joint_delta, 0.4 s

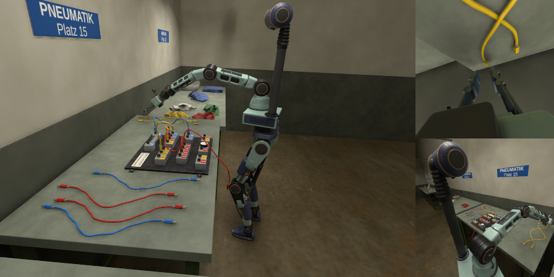R joints -16 72 -15 52 58 11 133, 894 157 934, 75 16 -64, -22 98 -1, 28. Torso joints 416. Base. Camera -238 1595 1445, 35 -86 -38, -92 -39 4

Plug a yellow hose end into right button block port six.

R487558422400483575586500 B500500500
